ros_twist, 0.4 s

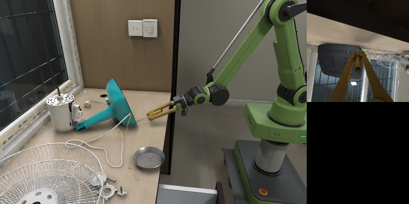R 338 -782 46, 29 -89 -36, 86 40 -30, 8. Camera 1252 -644 606, -88 -12 -46, -13 99 0

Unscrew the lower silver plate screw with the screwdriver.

twist: {linear: {x: -0.005, y: -0.003, z: 0.005}, angular: {x: -0.50, y: 1.55, z: 0.63}}
gripper: {position: 0.000}
